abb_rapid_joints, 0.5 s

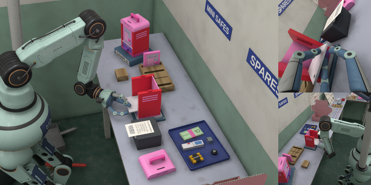R joints -36 62 128 -119 94 11, 438 84 863, 90 -42 -13, -13 4 -99, 25, tips 0 -19 146, 19 10 146, -17 10 146. Torso joints 288. Base. Camera 561 -1177 2057, -4 75 -65, 100 6 0
MoveAbsJ [-35.9,62.4,128.2,-119.1,94.0,11.4], vmax, fine, tool0;
g_MoveTo 24.9;
Set_thumb [0.0,-19.4,145.5];
Set_index [19.2,10.4,145.9];
Set_middle [-17.3,10.3,146.1];
Set_torso [288.1];
Set_base [0.0,0.0,0.0];

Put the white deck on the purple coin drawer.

MoveAbsJ [-36.7,62.6,130.5,-118.2,94.6,13.7], vmax, fine, tool0;
g_MoveTo 26.1;
Set_thumb [0.0,-20.0,145.4];
Set_index [19.1,10.6,146.5];
Set_middle [-17.1,10.2,146.0];
